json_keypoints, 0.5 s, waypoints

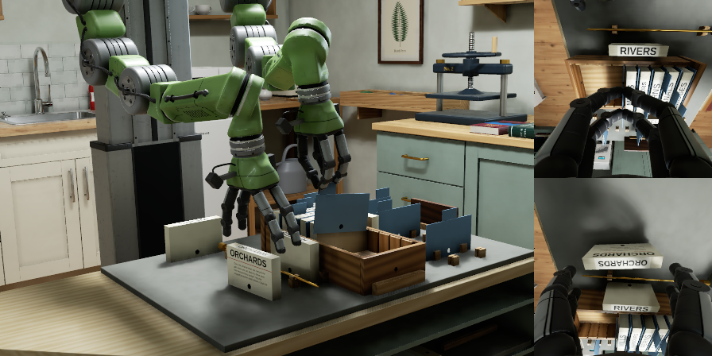R 603 -141 114, -1 14 -99, -100 -9 0, 126, tips 18 -74 147, 18 74 147, -18 74 146, -18 -74 146. L 608 10 193, 2 15 -99, -100 2 -1, 0, tips 18 6 146, 18 -7 146, -18 -5 145, -18 4 145. Base. Camera 1606 -820 446, -81 56 -19, 57 82 -3
{"right": {"points": [604.5, -157.2, 232.5, 675.5, -134.1, 113.6, 530.1, -147.8, 113.7], "thumb": [18.4, -74.0, 146.9], "index": [18.4, 73.6, 146.5], "middle": [-18.4, 74.0, 146.3], "ring": [-18.4, -74.0, 146.2]}, "left": {"points": [606.0, -8.8, 311.5, 598.0, 9.8, 192.8, 618.0, 9.5, 193.1], "thumb": [18.4, 6.1, 145.8], "index": [18.4, -7.0, 146.0], "middle": [-18.4, -4.9, 145.0], "ring": [-18.4, 4.3, 144.8]}, "base": [0.0, 0.0, 0.000]}

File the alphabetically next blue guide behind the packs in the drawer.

{"right": {"points": [604.0, -157.0, 232.7, 675.1, -133.8, 113.7, 529.7, -147.5, 113.9], "thumb": [18.4, -73.9, 146.9], "index": [18.4, 73.4, 147.2], "middle": [-18.4, 73.7, 146.4], "ring": [-18.4, -73.7, 146.3]}, "left": {"points": [606.0, -8.4, 316.1, 597.8, 10.3, 197.4, 618.2, 9.9, 197.7], "thumb": [18.4, -1.7, 142.0], "index": [18.4, 6.0, 139.0], "middle": [-18.4, 5.3, 140.3], "ring": [-18.4, -5.3, 140.2]}}
